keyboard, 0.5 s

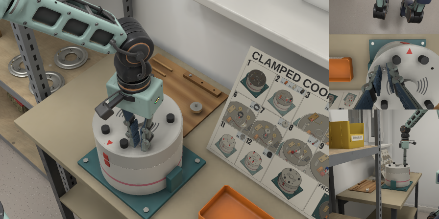R -69 834 640, 0 100 0, -89 1 46, 15. Base. Camera 1754, -1 75 66, 100 2 0

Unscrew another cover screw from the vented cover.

> e59
